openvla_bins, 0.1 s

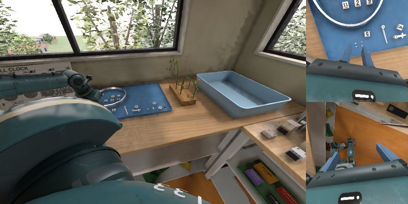R 447 117 -11, 0 79 62, 71 44 -56, 110. L -314 16 609, 7 53 84, 98 12 -16, 30. Base. Head 45 38. Camera 489, 0 -79 -62

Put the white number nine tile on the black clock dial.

128 128 128 128 128 128 255 129 126 131 124 120 118 70 128 128 128 128 128
